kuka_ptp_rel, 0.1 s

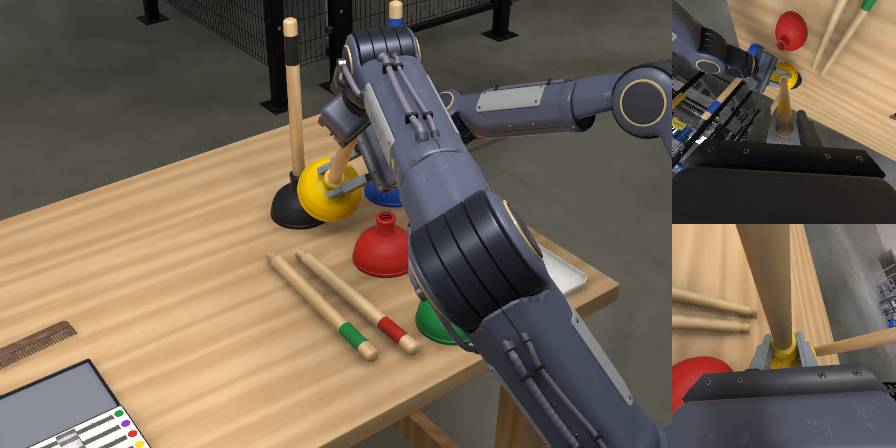R joints -7 54 -7 58 46 28 53, 775 -77 128, 67 52 -52, 70 -23 68, 31. L joints -4 32 34 66 -33 55 -147, 622 26 320, 57 -41 -72, 14 91 -40, 37. Torso joints 407. Camera -97 790 869, 59 -59 -56, -72 -69 -3

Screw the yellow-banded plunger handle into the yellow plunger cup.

R: PTP_REL {A1 0.00, A2 -0.05, A3 0.02, A4 0.07, A5 0.01, A6 -0.03, A7 -0.03}
R: GRIP(21.6)
L: PTP_REL {A1 0.24, A2 -1.27, A3 0.38, A4 0.30, A5 0.55, A6 0.90, A7 -0.11}
